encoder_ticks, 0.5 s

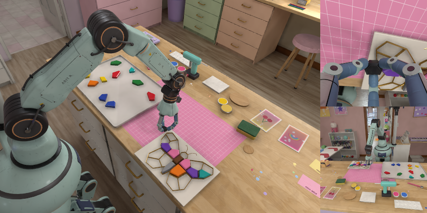R joints 14 40 95 -9 49 100, 442 -155 60, -23 -10 -97, -28 -95 16, 22, tips 0 -19 146, 16 10 146, -17 10 146. Torso joints 270. Base. Camera -37 -645 891, 47 52 -71, 75 -66 2
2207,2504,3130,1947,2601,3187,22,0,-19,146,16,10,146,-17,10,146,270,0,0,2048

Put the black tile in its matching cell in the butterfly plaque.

2344,2604,2955,1937,2715,3162,8,0,-12,143,7,4,141,-8,4,142,270,0,0,2048
